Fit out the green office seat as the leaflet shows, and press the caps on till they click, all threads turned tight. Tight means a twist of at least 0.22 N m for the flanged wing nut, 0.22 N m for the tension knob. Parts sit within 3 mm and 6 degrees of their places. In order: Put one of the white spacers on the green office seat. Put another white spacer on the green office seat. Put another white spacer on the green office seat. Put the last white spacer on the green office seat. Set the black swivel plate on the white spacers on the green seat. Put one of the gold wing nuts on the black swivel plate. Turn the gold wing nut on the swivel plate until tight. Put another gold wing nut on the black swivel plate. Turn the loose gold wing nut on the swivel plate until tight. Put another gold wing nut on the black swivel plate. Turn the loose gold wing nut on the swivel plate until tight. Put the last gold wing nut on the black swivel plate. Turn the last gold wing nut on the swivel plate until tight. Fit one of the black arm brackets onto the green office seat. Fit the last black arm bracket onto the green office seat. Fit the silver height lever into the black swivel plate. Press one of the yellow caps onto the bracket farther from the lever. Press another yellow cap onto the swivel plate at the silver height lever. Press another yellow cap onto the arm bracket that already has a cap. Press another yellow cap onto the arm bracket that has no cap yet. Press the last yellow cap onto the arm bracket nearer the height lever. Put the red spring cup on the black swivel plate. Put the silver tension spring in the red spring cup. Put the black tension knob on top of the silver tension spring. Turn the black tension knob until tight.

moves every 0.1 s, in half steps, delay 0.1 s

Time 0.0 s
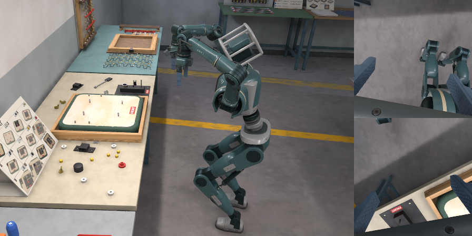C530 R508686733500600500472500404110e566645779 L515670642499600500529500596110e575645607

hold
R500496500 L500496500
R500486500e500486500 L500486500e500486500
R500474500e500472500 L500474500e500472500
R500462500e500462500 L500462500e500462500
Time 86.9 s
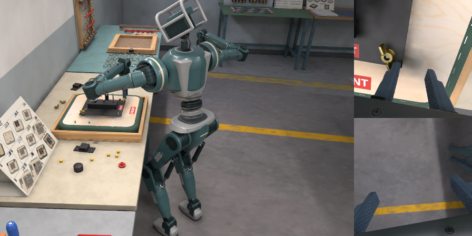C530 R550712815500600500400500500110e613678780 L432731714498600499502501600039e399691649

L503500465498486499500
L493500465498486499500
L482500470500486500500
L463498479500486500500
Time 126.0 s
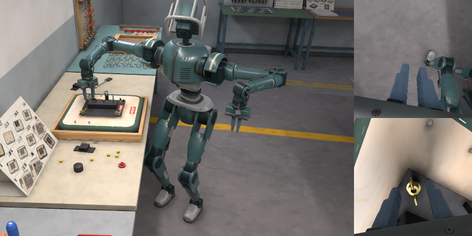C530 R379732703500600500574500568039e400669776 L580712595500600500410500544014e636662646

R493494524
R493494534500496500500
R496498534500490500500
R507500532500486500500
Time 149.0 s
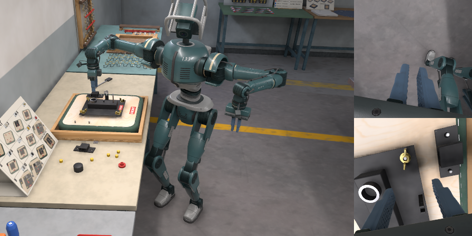C530 R389716702500600499497501600057e401668777 L580712595500600500410500544014e636662646

R536500373499496502500e459492378 Le498500499
R536500373e471488379
R536498373500496500500
R538500375500496500500
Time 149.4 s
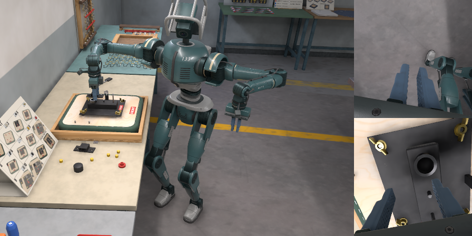C530 R397716675500600500495500600057e391666750 L580712595500600500410500544014e636662646

R536502373
R536502373497496500500
R536504373
R535510375500496500500
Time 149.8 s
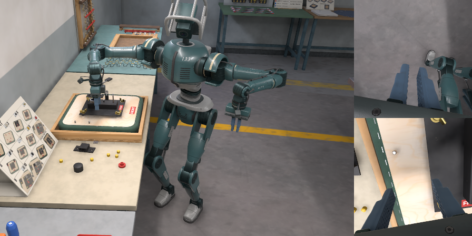C530 R406716644500600500492500600057e394666715 L580712595500600500410500544014e636663646

R533528381500496500500
R529558398
R520582421497498500500
R510590451
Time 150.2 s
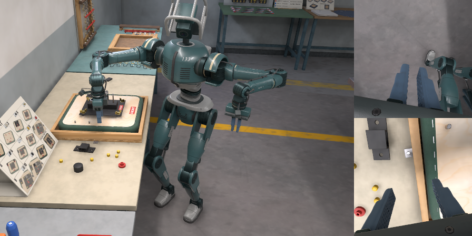C530 R413722622501600501490499600057e402669697 L580712595500600500410500544014e636663646

R505576476499498502500
R500542493
hold
R497502500
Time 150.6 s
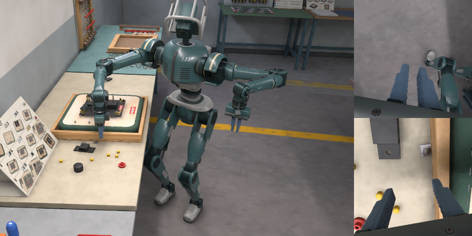C530 R415737615500600501489499599057e408676690 L580712595500600500410500544014e636663646

hold
B502501498
B509506490
B519514479
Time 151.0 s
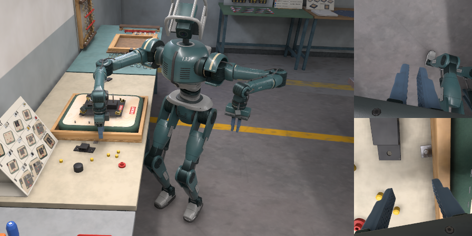C530 R415737615500600500489500599057e408676690 L580712595500600500410500544014e636663646

B530522467
B538527458
B543529454
B542529455
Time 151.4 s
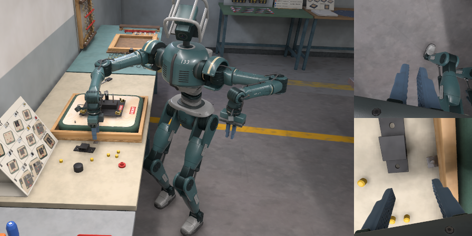C530 R405737611500600500500500600057e405676685 L567712573500600500415500553014e627663612

B538526459
B530520467
R500498503 B519513479
B507505491
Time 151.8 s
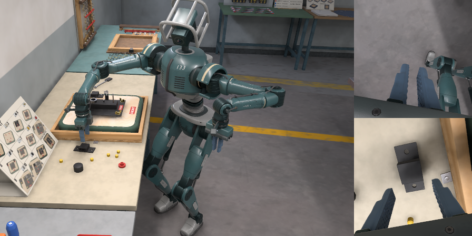C530 R394737606500600500511500599057e403676681 L552712551500600501421500562014e617663590

hold
hold
hold
hold
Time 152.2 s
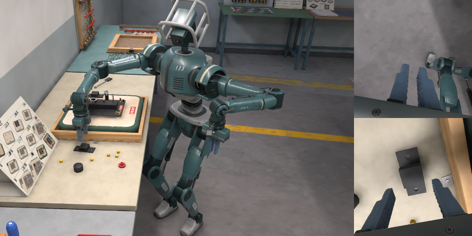C530 R393737607500600500512500599057e403676681 L550712550500600500422500563014e615663586

hold
hold
R501520498
R501538498
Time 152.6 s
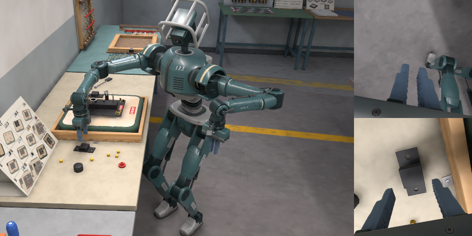C530 R393737607500600500512500599057e403676681 L550712549500600500422500563014e616663586

R501548498
R501544498500498500500
R500526500
hold
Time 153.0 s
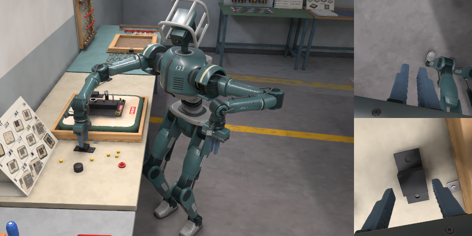C530 R393746606500600500512500599057e404680680 L550712549500600500422500563014e616663586

hold
R500500500
hold
R500510500
R500528500498502499500
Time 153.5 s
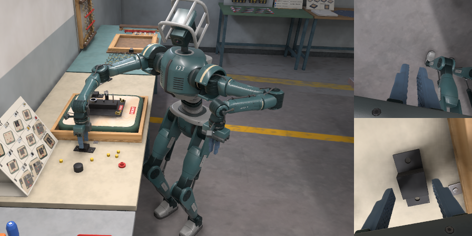C530 R393747606500600500511500599057e404680680 L550712549500600500422500563014e616663586

R500538500
R498536499
R500524500
R500512500
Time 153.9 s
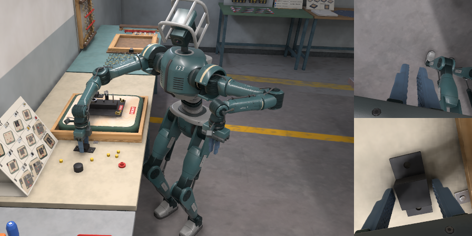C530 R393754606501600499512500599057e405684679 L550712549500600500422500563014e615663586

R500504500499500502500
R500500500
R500498500500500500476
hold
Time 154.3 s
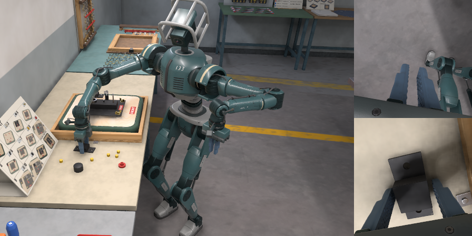C530 R393755606500600499512501599057e405684679 L550712549500600500422500563014e615663586

R500500500
hold
hold
hold
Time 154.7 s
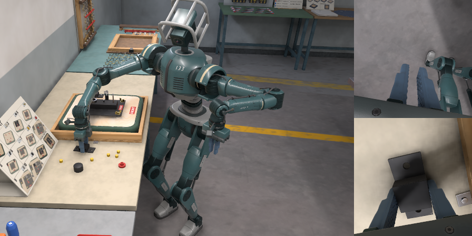C530 R393755606500600499512501599043e405684679 L550712549500600500422500563014e616662586

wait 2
R497474505500498500500
R495446514
R489416529500494500500
R484408550500490500500
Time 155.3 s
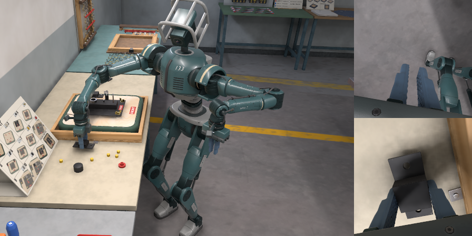C530 R392745609500600499510501600043e402680684 L550712549500600500422500563014e615663586

R474420575500490500500
R467440594500490500500
R468460593501490498500
R473472579501492498500
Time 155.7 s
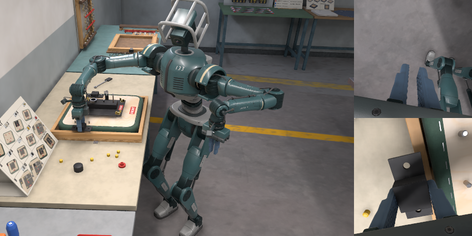C530 R386732627500600499502501600043e396673702 L550712549500600500422500563014e615663586

R481486555
R488496533500498500500
R494500515500498500500
R498500506
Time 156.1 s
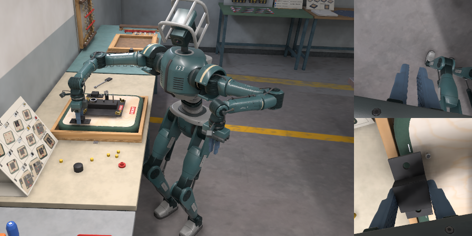C530 R383731636500600499500501600043e395672710 L550712549500600500422500563014e616663586

hold
hold
R499502519
R501506537
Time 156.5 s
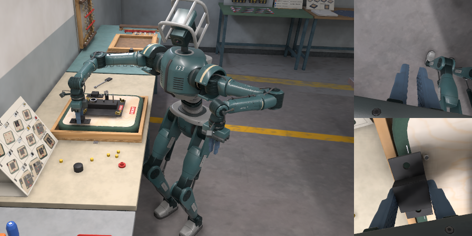C530 R383731636500600499500501600043e395672711 L550712549500600500422500563014e616663586

R501508537
R501506526
R501510513501500498500
R499514504
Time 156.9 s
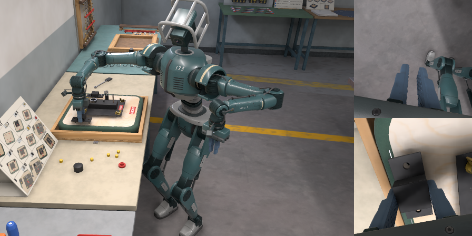C530 R383732643500600499500501600043e396673717 L550712549500600500422500563014e615663586

R500518500
R500518500
R500516500
R500512500
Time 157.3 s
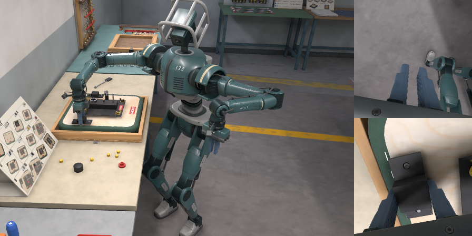C530 R383737643501600499500501600043e396674717 L550712549500600500422500563014e616663586

R500506500
hold
hold
R500502500500500500510
hold
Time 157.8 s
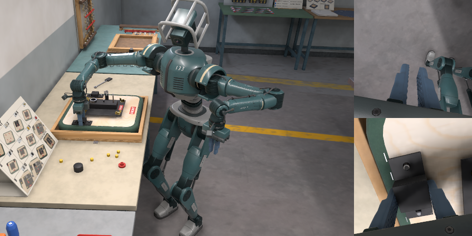C530 R382738643500600499500501600043e396675717 L550712549500600500422500563014e615662586

hold
hold
R500484500
R500452500
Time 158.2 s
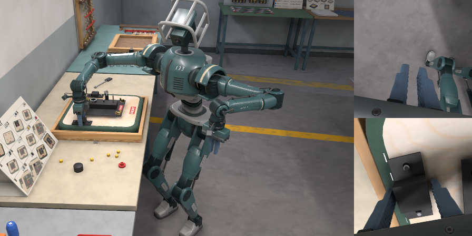C530 R382737643501600499500501600053e396675717 L550712549500600500422500563014e616663586

R500424510500496500467
R500412524500492500500e499460526
R497424557500490500500
R493448593500486500500
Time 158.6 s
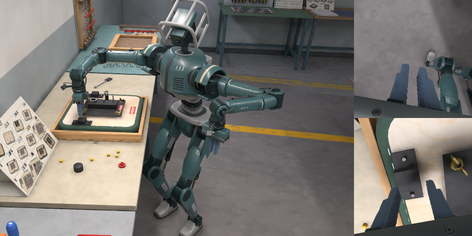C530 R382720649500600499495501600031e396668724 L550712549500600500422500563014e616663586

R491472619500482500500
R490488628501480498500
R492496629501480498500
R490500631500478500500
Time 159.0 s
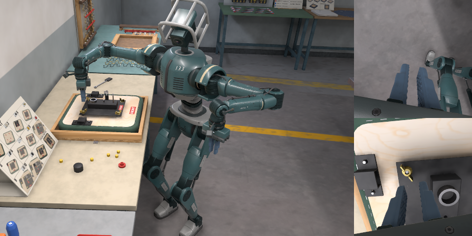C530 R380716672500600499483501598020e400667742 L550712549500600500422500563014e615663586

R490500631500476500500
R492500629503474500500
R490500628503474500500
R489500630500474500500
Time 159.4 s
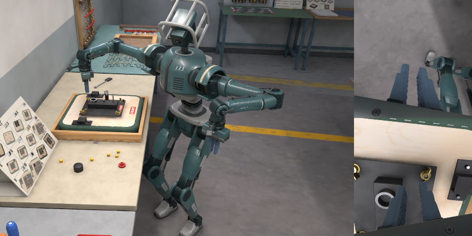C530 R378716700500600499465501594020e413668764 L550712549500600500422500563014e615663586

R492500629500472500500
R492500629502472501500e572504554 Le500498500
R489500630502472501500e568504546
R490500631500472500500e565504536
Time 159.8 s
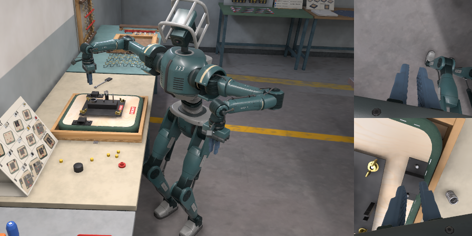C530 R376716728500600499447501585020e429668778 L550712549500600500422500563014e615663586

R492500629500472500500e560504530
R492500629502472501500e550506523
R492500629503472500500
R490500631501472498500
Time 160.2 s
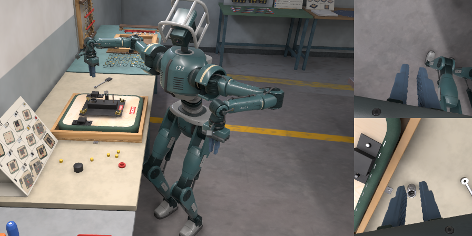C530 R374716756500600499431501572020e442669785 L550712549500600500422500563014e616662586

R490504628500474500500
R490514628502476501500e515502503
R491536616502478501500e500510500
R491566602502478501500
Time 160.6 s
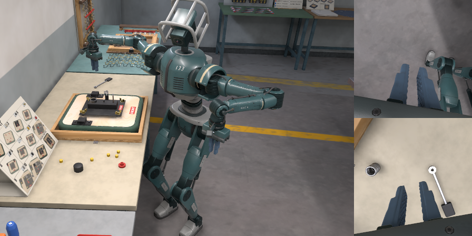C530 R372720787500600498418501557020e447669787 L550712549500600500422500563014e616662586

R492592580502480501500
R495612555502482501500
R496612534502486501500e483528490
R497600522502490501500
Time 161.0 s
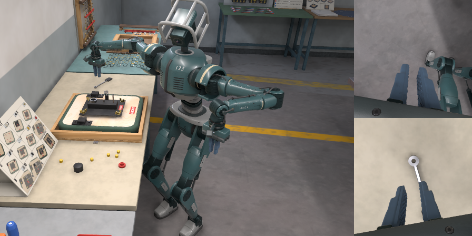C530 R371739799500600499412501547020e444672786 L550712549500600500422500563014e616662586

R495570514502494501500
R498532506
hold
hold
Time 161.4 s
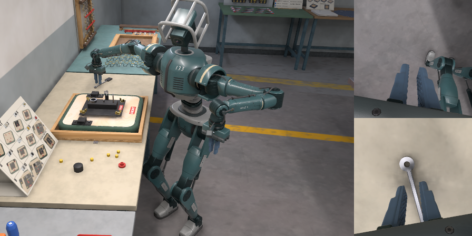C530 R370751802500600499410500543020e441676784 L550712549500600500422500563014e615662586

hold
R500516503
R500530503499500502479
R500524500
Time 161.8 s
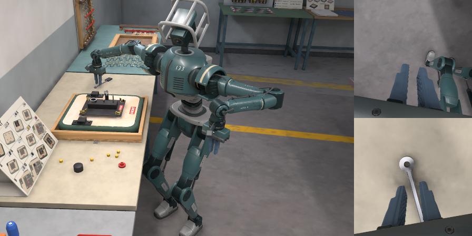C530 R370754802500600500410500543020e440676784 L550712549500600500422500563014e615662586

hold
hold
hold
hold
R502470494500498500500
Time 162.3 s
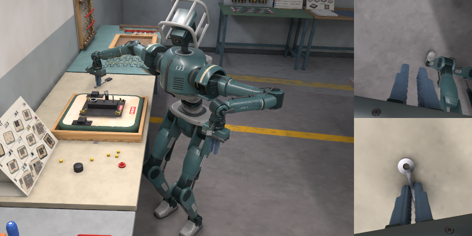C530 R370755802499600499410500543007e440677784 L550712549500600500422500563014e615662586

R504438483500496500500e525484513
R513418458500494500500e536480518
R519416428500492500500e543480519
R529432400501488498500e543484516
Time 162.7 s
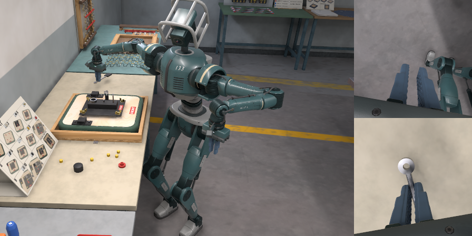C530 R373740793499600499408499539007e448673787 L550712549500600500422500563014e615662586

R535452382500484497500
R536466373498484499500
R536472371498484499500e506496502
R536476371498482499500e496498499
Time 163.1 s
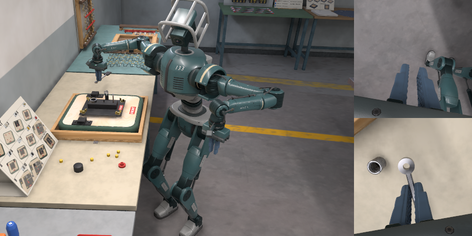C530 R380731768499600500404499529007e453670789 L550712549500600500422500563014e615662586

R536476371498482499500e482498494
R537476369498482499500e470496491
R537474369498482499500e459496488
R538476370498482499500e445500478
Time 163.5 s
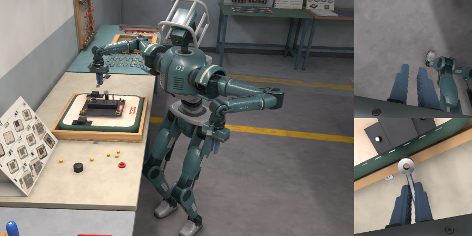C530 R387727744499600500401499517007e450670788 L550712549500600500422500563014e615662586

R538474370498482499500e434502472
R536474371498484499500e421498463
R536476373500486497500e413498453
R532480386500488497500
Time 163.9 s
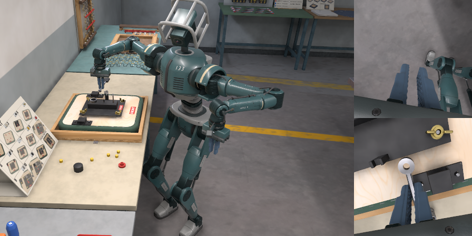C530 R395721716499600500400499505007e437669783 L550712549500600500422500563014e615662586

R527484404498492499500
R520494433498496499500
R513500458500498500500
R505502479500498500500
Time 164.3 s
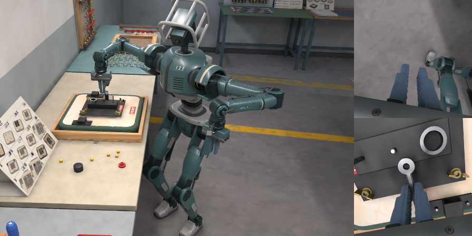C530 R401719698500600500400500500007e421668772 L550712549500600500422500563014e615662586

R502500494
hold
hold
R513506489
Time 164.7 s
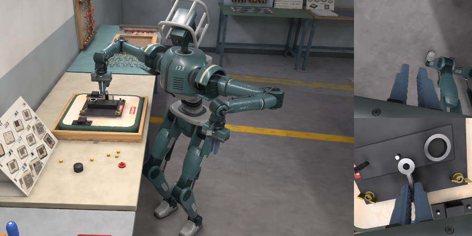C530 R401719697500600500400500499007e419668770 L550712549500600500422500563014e615662586

R523512482499500502500
R518516486
R507516497
R500520500
